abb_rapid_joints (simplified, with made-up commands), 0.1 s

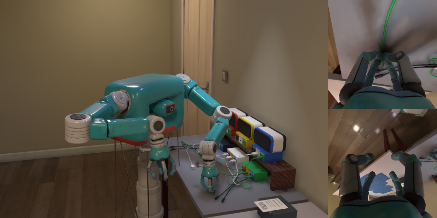R joints 43 84 -45 135 78 -81 11, 348 -332 215, 16 2 -99, 62 78 12, 55, tips 0 -34 123, 34 0 123, 0 34 123, -34 0 123. L joints 63 12 -83 80 56 -74 19, 404 -13 14, 12 -3 -99, -42 90 -8, 6, tips 0 7 120, 7 0 120, 0 -12 122, -12 0 122. Torso joints 508. Base. Camera 1029 -1261 816, -56 78 -27, 81 58 -1
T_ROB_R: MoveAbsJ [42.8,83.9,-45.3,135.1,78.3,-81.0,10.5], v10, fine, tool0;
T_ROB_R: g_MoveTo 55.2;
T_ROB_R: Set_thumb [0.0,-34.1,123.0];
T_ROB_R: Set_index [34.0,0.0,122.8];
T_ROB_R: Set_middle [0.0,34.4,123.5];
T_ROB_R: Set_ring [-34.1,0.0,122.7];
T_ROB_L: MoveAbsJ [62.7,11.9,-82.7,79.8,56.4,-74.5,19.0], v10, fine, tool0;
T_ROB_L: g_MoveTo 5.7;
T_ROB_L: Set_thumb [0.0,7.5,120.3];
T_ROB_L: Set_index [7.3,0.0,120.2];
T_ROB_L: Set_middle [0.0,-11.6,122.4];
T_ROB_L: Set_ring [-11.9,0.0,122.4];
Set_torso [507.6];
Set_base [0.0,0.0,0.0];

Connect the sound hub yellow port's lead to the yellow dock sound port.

T_ROB_R: Set_thumb [0.0,-35.0,122.9];
T_ROB_R: Set_index [33.7,0.0,122.7];
T_ROB_R: Set_middle [0.0,34.7,123.4];
T_ROB_R: Set_ring [-34.4,0.0,122.7];
T_ROB_L: MoveAbsJ [63.9,13.0,-81.5,82.5,57.4,-76.5,19.9], v150, fine, tool0;
T_ROB_L: g_MoveTo 0.0;
T_ROB_L: Set_thumb [0.0,-13.1,104.7];
T_ROB_L: Set_index [-21.7,0.0,94.1];
T_ROB_L: Set_middle [0.0,23.4,91.4];
T_ROB_L: Set_ring [24.1,0.0,91.4];
